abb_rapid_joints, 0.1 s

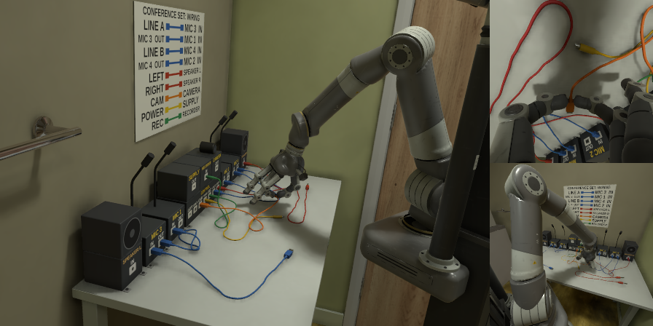R joints -69 18 -57 126 26 37 -100, 519 153 45, 26 11 -96, 20 96 17, 8, tips 0 -18 158, 30 97 175, 0 14 161, -30 96 175. Torso joints 563. Camera -430 1059 574, 74 -60 -30, -61 -79 7
MoveAbsJ [-68.9,18.1,-57.2,126.4,25.8,36.8,-99.7], vmax, fine, tool0;
g_MoveTo 8.3;
Set_thumb [0.0,-17.8,158.1];
Set_index [30.3,97.0,175.0];
Set_middle [0.0,13.8,160.5];
Set_ring [-30.3,96.3,175.5];
Set_torso [563.0];

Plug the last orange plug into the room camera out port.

MoveAbsJ [-68.2,18.1,-56.6,125.7,25.4,37.6,-100.9], vmax, fine, tool0;
g_MoveTo 0.0;
Set_thumb [0.0,-12.3,155.1];
Set_index [30.3,97.1,175.4];
Set_middle [0.0,3.8,155.6];
Set_ring [-30.3,96.7,175.0];
